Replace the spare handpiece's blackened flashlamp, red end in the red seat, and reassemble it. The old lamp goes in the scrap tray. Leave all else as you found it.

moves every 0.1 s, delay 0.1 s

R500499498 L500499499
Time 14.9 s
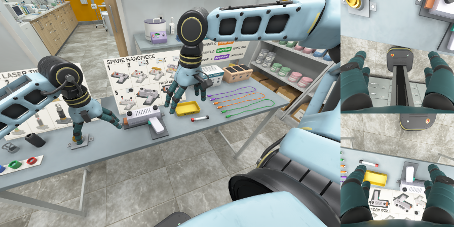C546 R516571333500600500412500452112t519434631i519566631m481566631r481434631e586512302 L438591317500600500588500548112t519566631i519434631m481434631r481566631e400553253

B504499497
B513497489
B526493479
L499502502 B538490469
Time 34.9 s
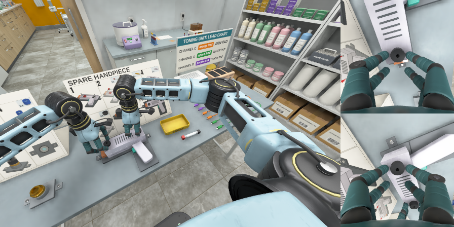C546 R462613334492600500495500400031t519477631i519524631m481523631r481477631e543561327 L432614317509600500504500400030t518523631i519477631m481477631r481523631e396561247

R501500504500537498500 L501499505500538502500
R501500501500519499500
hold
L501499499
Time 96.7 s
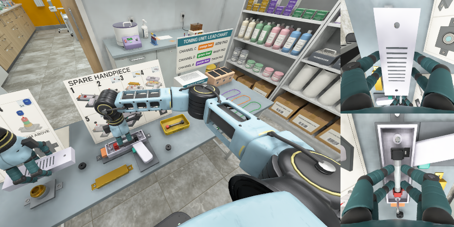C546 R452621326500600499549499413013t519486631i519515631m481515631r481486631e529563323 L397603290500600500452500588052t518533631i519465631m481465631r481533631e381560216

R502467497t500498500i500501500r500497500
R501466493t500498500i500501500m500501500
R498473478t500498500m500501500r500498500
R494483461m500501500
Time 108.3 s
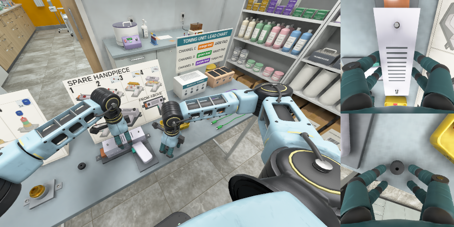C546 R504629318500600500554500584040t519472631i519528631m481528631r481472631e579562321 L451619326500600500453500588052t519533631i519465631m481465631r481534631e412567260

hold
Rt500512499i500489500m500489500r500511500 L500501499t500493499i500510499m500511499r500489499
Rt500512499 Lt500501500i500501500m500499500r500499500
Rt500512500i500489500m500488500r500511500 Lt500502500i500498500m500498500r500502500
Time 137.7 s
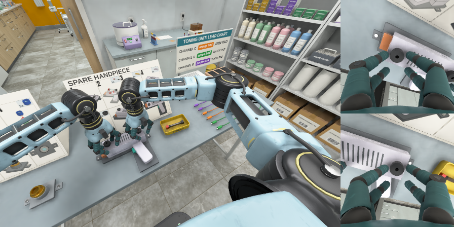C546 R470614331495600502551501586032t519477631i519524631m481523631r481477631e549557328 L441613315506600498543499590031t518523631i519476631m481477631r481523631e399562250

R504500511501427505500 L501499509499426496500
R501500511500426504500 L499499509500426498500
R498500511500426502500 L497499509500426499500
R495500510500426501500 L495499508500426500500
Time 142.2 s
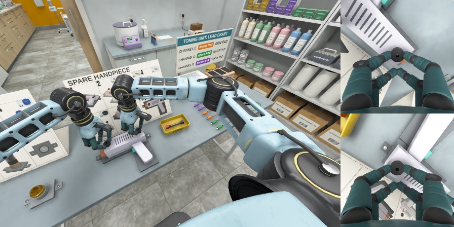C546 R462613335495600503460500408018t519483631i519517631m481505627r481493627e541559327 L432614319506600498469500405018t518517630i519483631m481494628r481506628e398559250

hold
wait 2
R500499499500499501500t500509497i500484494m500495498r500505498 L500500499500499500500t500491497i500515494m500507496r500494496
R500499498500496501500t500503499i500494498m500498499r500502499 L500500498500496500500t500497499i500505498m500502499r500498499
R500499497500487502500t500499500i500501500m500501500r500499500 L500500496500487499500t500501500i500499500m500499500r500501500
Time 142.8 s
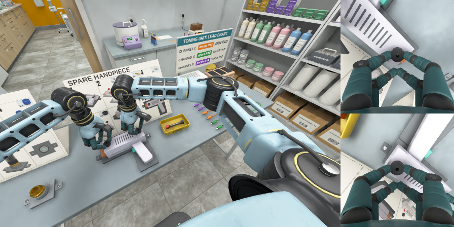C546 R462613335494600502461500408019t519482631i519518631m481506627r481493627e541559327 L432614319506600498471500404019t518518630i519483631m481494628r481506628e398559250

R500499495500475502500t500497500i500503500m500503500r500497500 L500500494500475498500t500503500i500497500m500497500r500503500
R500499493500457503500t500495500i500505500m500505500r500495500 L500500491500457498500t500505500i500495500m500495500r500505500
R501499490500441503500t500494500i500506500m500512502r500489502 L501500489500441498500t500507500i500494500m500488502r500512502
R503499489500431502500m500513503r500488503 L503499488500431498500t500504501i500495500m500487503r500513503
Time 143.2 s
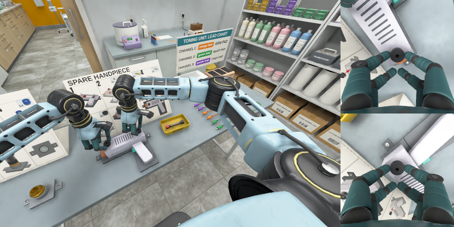C546 R462613333491600499502499400029t519477631i519522631m481511628r481488628e543560327 L432614317508600501512500401029t518523631i519478631m481489628r481511628e395560246

R504499489500427501500t500499500i500502500m500512503r500489503 L506499488500427499500t500501500i500498500m500489502r500511502
R506500490500426500500 L508499489499426500500t500499500m500493501r500507501
R508500491501426499500i500499500r500496501 L510499491498426501500i500501500m500496501r500504501e501497502
R510500493503426499500m500503501 L512499494496426502500
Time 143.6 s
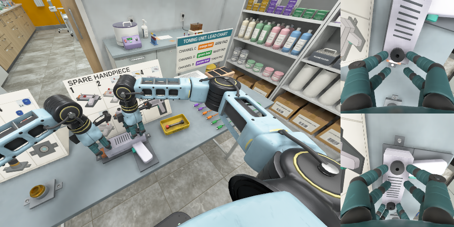C546 R464613330494600493577500436032t519476631i519524631m481522630r481478631e543560327 L434614313505600507583499444032t518524631i519476631m481478631r481522630e393560243

R511500495504426499500 L513498497495426502500
R512500497505426499500 L513498499494426500500m500499500r500501500
R512500499506426500500r500499500 L512499501494426499500
R511500502507426502500 L511499504494426498500
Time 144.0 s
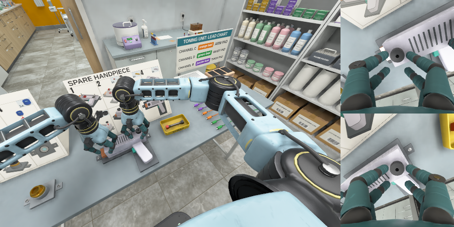C546 R467613329501600496599500517031t519476631i519524631m481523631r481477631e543559327 L438614313500600502596499526031t518524631i519476631m481477631r481523631e396560247

R511501504507426503500 L510498506494426497500
R510501506506426505500 L508498508495426495500
R509500508504426505500 L506498509497426495500
R506500510502426505500 L503499510498426495500
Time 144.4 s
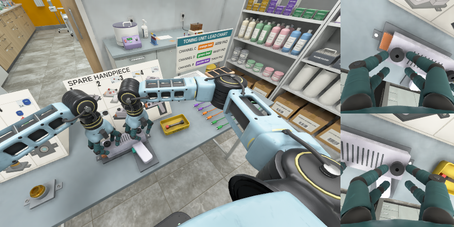C546 R470614331496600502551500586031t519476631i519524631m481524631r481477631e549558328 L441613315505600498542500591031t518524631i519476631m481477631r481523631e399562250

R503500511501426504500 L501499510499426496500
R500500511500426504500 L498499510500426497500
R498500511500426502500 L496499509501426499500
R495499510500426501500 L494500508500426500500
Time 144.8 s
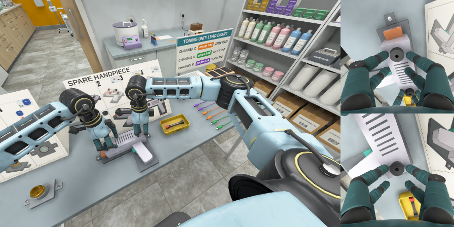C546 R471614335491600497468500595031t519476631i519524631m481524631r481477631e552558328 L441613319509600504459500591031t518524631i519476631m481476631r481523631e399563250

R493499509501427500500 L493500506499427501500
R492499506502433499500 L493500505498433502500
R492499504502443499500 L493500503498443502500
R494499502502462499500 L496500501498463501500
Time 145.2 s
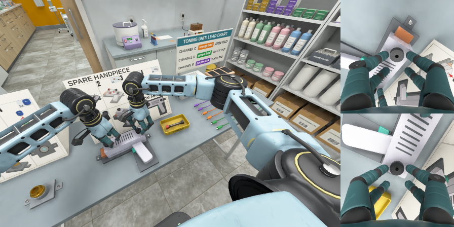C546 R468614338496600493410500544031t519476631i519524631m481524631r481477631e546558327 L438613321502600507406500534031t518524631i519476631m481476631r481523631e400563251

L498499500499481500500
hold
hold
hold
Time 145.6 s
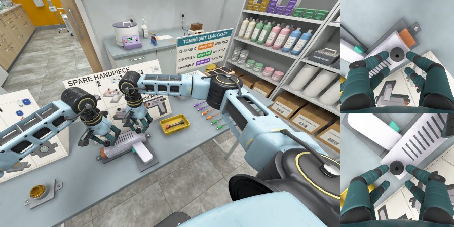C546 R468614338498600493404500528031t519476631i519524631m481524631r481477631e544558327 L438613322501600506402500518031t518524631i519476631m481476631r481523631e400564251

Rt500506500i500495500m500495500r500505500 Lt500495500i500505500m500505500r500495500
R501500498500501500500t500510500r500509500 L500500499500501500500t500490500
R501499498500502500500t500505500i500495500m500495500r500504500 L500500499500502500500t500493500i500505500
R502499498500505500500t500499500i500495500m500495500r500504500 L501500498501505500500t500496500i500505500m500505500r500495500
R502499498499514500500i500499500m500495500r500504500e504497500 L503499498501514500500t500502500i500501500m500505500r500495500
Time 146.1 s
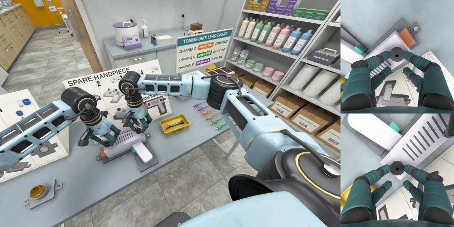C546 R468614338498600493404500529022t519482631i519520631m481519631r481482631e544558327 L437613322501600506402500520022t518518631i519480631m481481631r481519631e400564251

R504500497499525501500t500506498i500493498m500494498r500506498 L504499497502525500500t500499500m500502500r500498500
R507500495499543501500t500512496i500486494m500488495r500513495 L506499495502543499500t500494498i500508497m500506498r500494498
R509500492499558502500t500516495i500480492m500483492r500517492 L508500493503558498500t500488496i500516494m500512495r500488495
R509500490499569501500i500481492m500486494r500514494 L508500492502569498500t500486494i500521491m500517492r500483492
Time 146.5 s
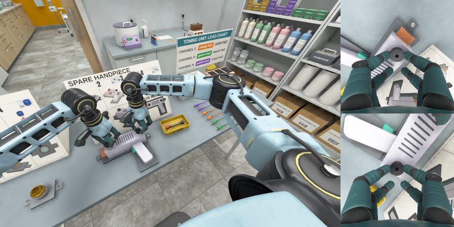C546 R469615337495600494419500559019t519482631i519518631m481510629r481490628e549558327 L439614321504600507414500551021t518518631i519481631m481486630r481514630e399564250

R507499488499573501500i500481492 L507499490501573499500i500520492m500513494r500487494
R504499487499574499500m500493497r500507497 L505499489500574501500t500486495m500508496r500492496
R502499487500574498500 L503499488500574502500i500520492
R499499487499574496500 L501500487500574503500
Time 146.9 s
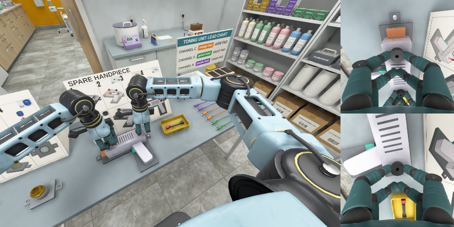C546 R471615333492600500501500600019t519483631i519518631m481506627r481494627e552559327 L441614318509600501491500600019t518517631i519482631m481494627r481506627e399563250

R496498487498574495500 L498500488501574504500
R494498489497574494500e480499499 L496500488503574505500
R492498490495574495500e479499499 L494500489504573505500
R490498493494574496500e481499499 L492500490506573505500
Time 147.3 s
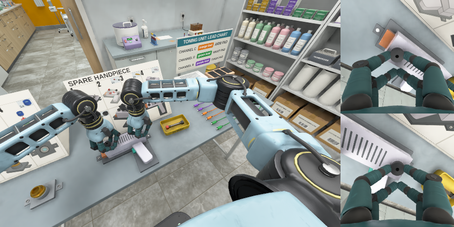C546 R469615330499600501576500565019t519483631i519518631m481506627r481494627e547559327 L440614314503600499570499572019t518517631i519482631m481494627r481506627e398561249

R490498495494574497500 L490501492506573504500
R489498498494574498500 L489501495507574502500
R489498500494574500500 L488500497506574501500e489494487
R490499502495574501500 L488500500505574499500e490496487
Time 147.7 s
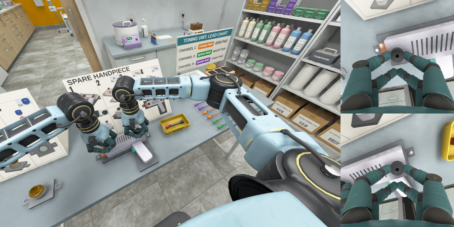C546 R466612329500600495600500495019t519483631i519518631m481506627r481494627e543557327 L437613312500600504600499505018t518517631i519482631m481494627r481506627e394559245

R491499504496574502500 L488500503504574499500
R493499506498574502500 L489500506503574498500
R494499507499574501500 L491500508502574498500
R496500508500574500500 L494500510501573499500
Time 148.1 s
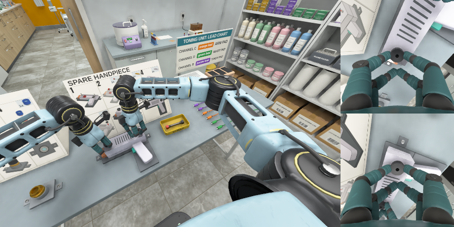C546 R463613331492600494561500421019t519483631i519518631m481506627r481494627e544559327 L433614314507600506568500427018t518517631i519482631m481494627r481506627e393559244

R498500508500573498500 L496500511500572501500
R500500508500567497500 L499499510500567502500
R501500507500557497500 L500499509501557503500
R501500504500538498500 L501499506501538502500
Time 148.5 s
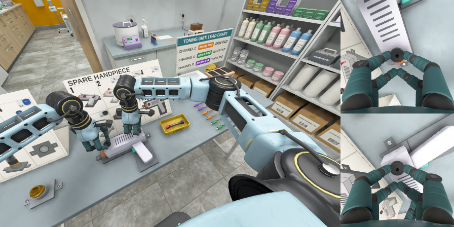C546 R462613335493600501476499403018t519483631i519518631m481506627r481494627e543559327 L432614318508600498486499401018t518517631i519482631m481494627r481506627e397559248

hold
hold
hold
L500499499500500500500
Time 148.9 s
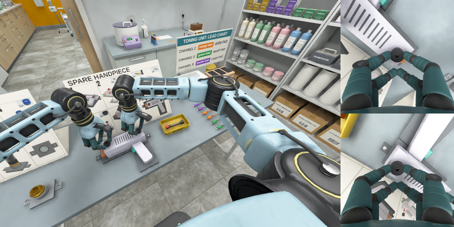C546 R462613335494600502460500408018t519483631i519518631m481506627r481494627e542559327 L432614319506600498469500405018t518517631i519482631m481494627r481506627e397559250

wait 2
R500499498500499499500t500507498i500490497m500496499r500503499 L500499499500499500500t500493498i500510497m500504499r500496499
R500499498500496499500t500499500i500499500m500501500r500501500 L500500498500496500500t500499500i500499500m500501500r500501500
R499499496501487500500t500498500i500502500m500502500r500498500 L500500497500487499500t500502500i500498500m500498500r500502500
R499499495501475502500t500496500i500504500m500504500r500496500 L499500495500475499500t500504500i500496500m500496500r500504500
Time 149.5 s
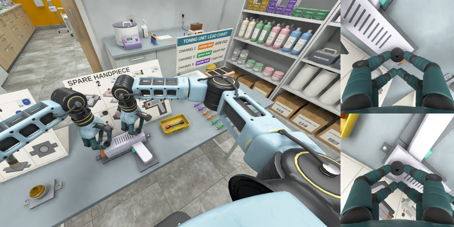C546 R462613335494600502465500407022t519481631i519519631m481508628r481494627e542559327 L432614318507600498474500404022t518518631i519480631m481493627r481508627e397559249

R500499492501457503500t500495499i500507499m500509501r500489501 L500500492500457498500t500506499i500495499m500490501r500509501
R501499490500442503500t500494500i500505500m500512503r500487503 L501500489500441498500t500506500i500495500m500488503r500512503
R503499489500432502500t500497500i500502500m500511503r500488503 L504500487501431498500t500503500i500498500m500488503r500511503
R505499489500428501500m500508502r500491502 L505499487500428499500r500509502
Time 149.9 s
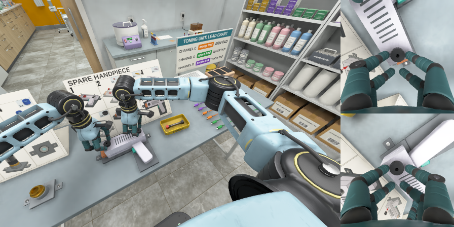C546 R462613333491600499512500401032t519476631i519524631m481516629r481484629e543559327 L432614316509600502522500402031t518524631i519476631m481484629r481516629e394560245

R506500490500427500500t500501500m500505501r500495501 L508499489499427500500t500499500m500494501r500506501
R508500491501427499500r500497501 L510499491498427501500m500497501r500504501
R509500493502427498500r500498501 L512499494497427502500m500498501
R511500495504427498500 L513499497495427502500
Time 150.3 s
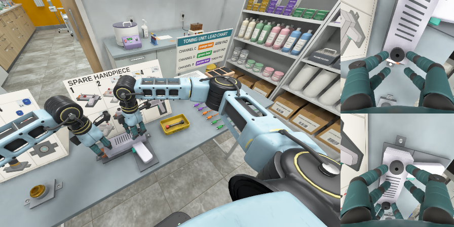C546 R464613330495600493582500443031t519476631i519523631m481522631r481478631e543559327 L434614313504600507588499452031t518524631i519476631m481478631r481523630e393560244

R511500497505427499500m500501500 L513498499494427500500
R512500499506427500500 L512498502493427499500
R512501502507427502500 L511498504494427498500
R511501504507427503500 L510498506494426497500e511500512
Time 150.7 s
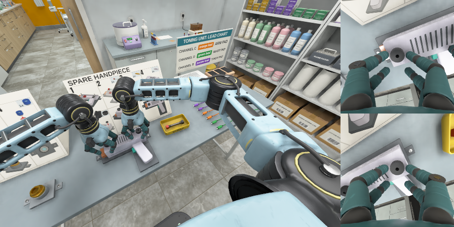C546 R468613329500600499594500535031t519476631i519523631m481523631r481477631e545558327 L439614313501600500590499544031t518523631i519476631m481477631r481524631e397561248

R510501506505427505500 L508498507495426496500
R509500507504427505500 L506498509496427495500
R507500509502427505500 L503499509498427495500
R504500511502427505500 L501499510500427496500
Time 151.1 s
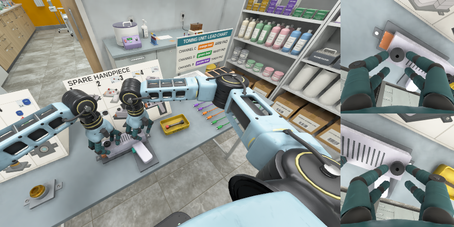C546 R471614332494600502535500594031t519476631i519523631m481523631r481477631e551558328 L441613316507600498525500597031t518523631i519476631m481477631r481524631e399561251

R501500512500427504500 L499500509500427497500
R498500511500428503500 L497499509501428498500
R496500510500433501500 L496499507500434500500
R495500507500443500500 L495499506500443501500
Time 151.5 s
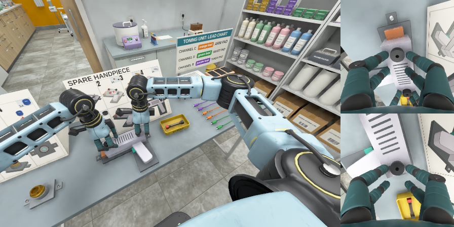C546 R471614335491599496463500593031t519476631i519523631m481523631r481477631e551558328 L441613319509600505453500588031t518523631i519476631m481477631r481524631e398563250

R496499504501462500500 L497500503500463500500
L498500501500481500500
hold
R501499499500499500500
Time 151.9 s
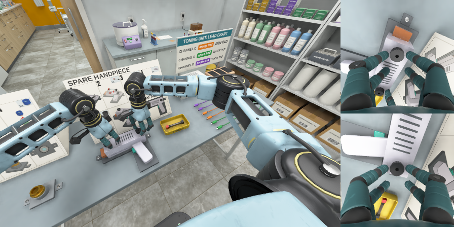C546 R470614337493600493428500569031t519476631i519523631m481523631r481477631e549558328 L439613321506600507421500561031t518523631i519476631m481477631r481524631e399563250

hold
hold
hold
hold
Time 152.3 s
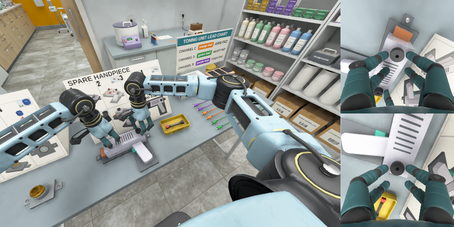C546 R470614337493599493428500569031t519476631i519523631m481523631r481477631e549558328 L439613321506600507421500562031t518523631i519476631m481477631r481524631e399563250

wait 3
Rt500510500i500495500m500491500r500505500 Lt500496500i500505500m500505500r500490500
R501500499500501500500 L500499498500501500500
R501500499500502500500t500505500m500496500r500505500 L500499498500502500500t500496500m500505500r500495500
R501500499500505500500t500499500i500501500m500496500r500505500 L501499498500505500500t500496500i500505500m500505500r500496500
R501500498500514500500r500505500 L502500498500513500500t500499500i500501500m500501500r500499500
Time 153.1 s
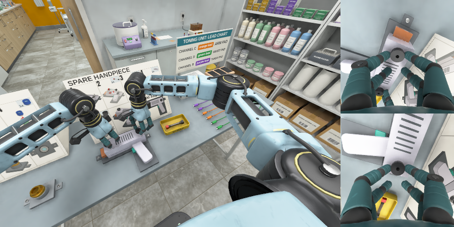C546 R470614337493599493430500571024t519481632i519521631m481516631r481482631e549558328 L439613321506600507423500564023t518520631i519480631m481483631r481516631e399563250

R503500496500525500500t500506498i500494498m500495498r500505498e506498500 L503500496501525500500t500494498i500510497m500509497r500490497
R504499493500542500500t500512496i500484495m500487495r500512495e509498500 L504500494501542500500t500488495i500519492m500517492r500482492
R504499490501556500500t500518493i500476490m500480490r500519490e509498500 L504499491500556500500t500485494i500524489m500522489r500478489
R502499488501566499500t500517493i500477490m500481491r500519491e504499500 L504499490500566501500
